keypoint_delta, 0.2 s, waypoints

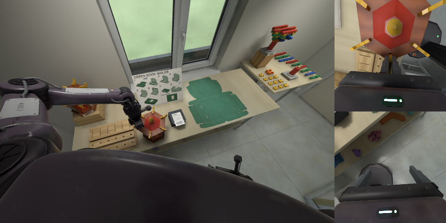R 293 686 47, 7 94 33, 97 0 -22, 110. L -179 678 302, 0 100 -1, 46 0 -89, 7. Base. Camera 875, 0 85 52, 100 0 0

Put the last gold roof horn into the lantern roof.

R500500500 L499507500498499506504499493 B500500500
